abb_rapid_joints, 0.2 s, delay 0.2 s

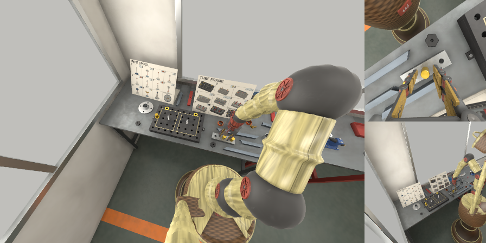R joints 14 2 39 116 0 23 27, 404 -91 64, -1 0 -100, 65 76 -1, 45. Torso joints 235. Base. Camera 43 195 889, 49 3 -87, 7 -100 0
MoveAbsJ [13.8,2.5,39.0,116.3,0.1,22.6,26.7], vmax, fine, tool0;
g_MoveTo 45.5;
Set_torso [235.1];
Set_base [0.0,0.0,0.0];

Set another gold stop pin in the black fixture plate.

MoveAbsJ [13.8,2.9,39.2,116.3,0.1,21.7,26.7], vmax, fine, tool0;
Set_base [0.0,-0.1,0.0];
